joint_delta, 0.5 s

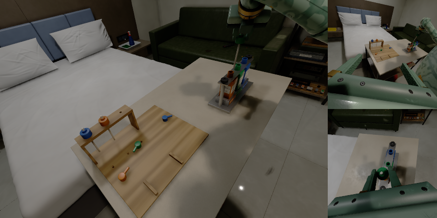R joints -46 30 79 129 88 -150 -45, 21 -663 307, -25 -55 -80, -90 43 -1, 31. L joints 38 51 -25 125 -93 69 -54, 395 108 425, 14 -93 -35, -99 -13 -6, 110. Torso joints 433. Base. Camera 350 -117 509, -1 -74 -67, -99 12 -12

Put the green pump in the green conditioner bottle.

R511474525489469518448490 L499500500500500500500500 B500500500
